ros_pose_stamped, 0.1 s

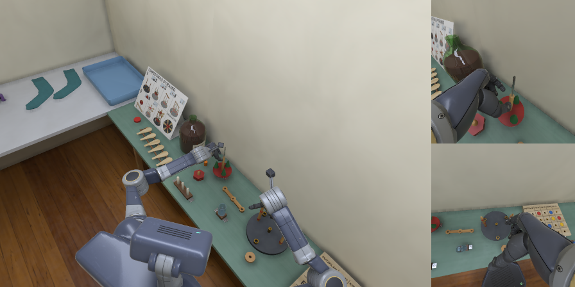R 483 -75 342, 3 49 -87, 67 -66 -34, 72, tips 15 -12 123, 16 105 124, 6 44 75, -10 40 66, -21 39 60. L 726 291 164, 42 -39 -82, -71 -71 -2, 17, tips 15 -24 124, 15 -69 125, 6 -43 75, -10 -40 66, -21 -39 59. Base. Camera -125 -198 1304, 58 36 -73, 58 -81 6
right_pose: {position: {x: 0.4826, y: -0.0752, z: 0.3422}, orientation: {x: -0.905, y: -0.343, z: -0.105, w: 0.228}}
right_gripper: {position: 0.0719}
right_thumb: {thumb_x: 0.0151, thumb_y: -0.0123, thumb_z: 0.1230}
right_index: {index_x: 0.0155, index_y: 0.1055, index_z: 0.1238}
right_middle: {middle_x: 0.0060, middle_y: 0.0437, middle_z: 0.0746}
right_ring: {ring_x: -0.0100, ring_y: 0.0398, ring_z: 0.0662}
right_little: {little_x: -0.0214, little_y: 0.0391, little_z: 0.0600}
left_pose: {position: {x: 0.7259, y: 0.2908, z: 0.1645}, orientation: {x: 0.880, y: -0.367, z: 0.281, w: 0.105}}
left_gripper: {position: 0.0167}
left_thumb: {thumb_x: 0.0149, thumb_y: -0.0244, thumb_z: 0.1242}
left_index: {index_x: 0.0151, index_y: -0.0692, index_z: 0.1255}
left_middle: {middle_x: 0.0062, middle_y: -0.0432, middle_z: 0.0746}
left_ring: {ring_x: -0.0100, ring_y: -0.0403, ring_z: 0.0663}
left_little: {little_x: -0.0211, little_y: -0.0390, little_z: 0.0593}
base: {forward: 0.0000, left: 0.0000, turn_left: 0.000}

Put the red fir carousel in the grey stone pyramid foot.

right_pose: {position: {x: 0.4830, y: -0.0753, z: 0.3420}, orientation: {x: -0.905, y: -0.343, z: -0.105, w: 0.229}}
right_thumb: {thumb_x: 0.0149, thumb_y: -0.0120, thumb_z: 0.1231}
right_index: {index_x: 0.0154, index_y: 0.1056, index_z: 0.1240}
right_middle: {middle_x: 0.0060, middle_y: 0.0431, middle_z: 0.0754}
right_ring: {ring_x: -0.0103, ring_y: 0.0397, ring_z: 0.0668}
right_little: {little_x: -0.0212, little_y: 0.0392, little_z: 0.0600}
left_pose: {position: {x: 0.7327, y: 0.2840, z: 0.1515}, orientation: {x: 0.881, y: -0.367, z: 0.281, w: 0.105}}
left_gripper: {position: 0.0166}
left_thumb: {thumb_x: 0.0148, thumb_y: -0.0248, thumb_z: 0.1244}
left_index: {index_x: 0.0148, index_y: -0.0695, index_z: 0.1255}
left_middle: {middle_x: 0.0061, middle_y: -0.0432, middle_z: 0.0746}
left_ring: {ring_x: -0.0101, ring_y: -0.0399, ring_z: 0.0661}
left_little: {little_x: -0.0215, little_y: -0.0390, little_z: 0.0590}
base: {forward: -0.0002, left: 0.0000, turn_left: 0.000}
